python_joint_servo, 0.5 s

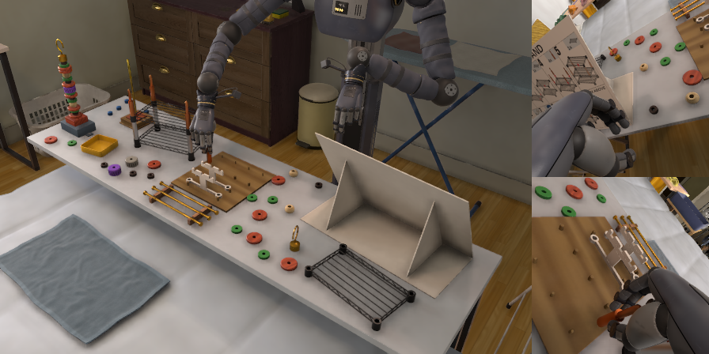R joints 31 42 -44 78 51 -43 1, 592 -286 62, 0 1 -100, 93 36 0, 11, tips 15 33 124, 24 59 125, 6 60 125, -10 40 65, -21 39 59. L joints 19 29 -49 129 1 -100 63, 420 120 176, 0 0 -100, -99 -17 0, 28, tips 15 -25 124, 24 -68 125, 6 -68 125, -10 -40 66, -21 -39 60. Torso joints 815. Base. Camera 1816 621 982, -72 -40 -57, -49 87 0
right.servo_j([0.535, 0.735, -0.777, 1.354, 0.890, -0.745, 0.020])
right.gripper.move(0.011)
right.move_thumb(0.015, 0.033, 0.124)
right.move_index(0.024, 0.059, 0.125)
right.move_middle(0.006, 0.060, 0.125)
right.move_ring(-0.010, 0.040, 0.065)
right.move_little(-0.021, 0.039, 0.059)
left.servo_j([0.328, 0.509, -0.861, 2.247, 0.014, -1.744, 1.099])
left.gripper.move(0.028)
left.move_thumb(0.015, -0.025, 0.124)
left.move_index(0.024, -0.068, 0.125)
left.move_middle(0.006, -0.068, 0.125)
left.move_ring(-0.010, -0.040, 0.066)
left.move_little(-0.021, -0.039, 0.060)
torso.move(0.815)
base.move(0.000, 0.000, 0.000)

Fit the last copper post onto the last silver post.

right.servo_j([0.561, 0.778, -0.782, 1.430, 0.897, -0.797, 0.067])
right.gripper.move(0.000)
right.move_thumb(0.016, 0.046, 0.121)
right.move_index(0.023, 0.052, 0.123)
right.move_middle(0.005, 0.053, 0.123)
right.move_ring(-0.010, 0.040, 0.059)
right.move_little(-0.020, 0.040, 0.055)
left.move_thumb(0.014, -0.025, 0.124)
left.move_little(-0.022, -0.039, 0.059)
